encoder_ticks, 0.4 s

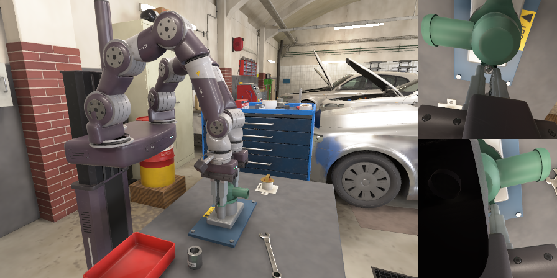R joints 0 28 28 105 0 19 -79, 406 -190 93, -1 0 -100, 98 -19 -1, 12. L joints -36 40 25 78 0 36 -65, 425 -78 93, 1 0 -100, -98 19 -1, 12. Torso joints 789. Base. Camera 545 -829 433, -25 94 -23, 97 25 -2
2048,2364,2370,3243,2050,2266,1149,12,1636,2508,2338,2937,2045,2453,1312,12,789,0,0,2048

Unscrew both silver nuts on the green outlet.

2045,2376,2366,3219,2058,2283,560,0,1624,2500,2343,2946,2041,2449,1914,0,789,0,0,2048
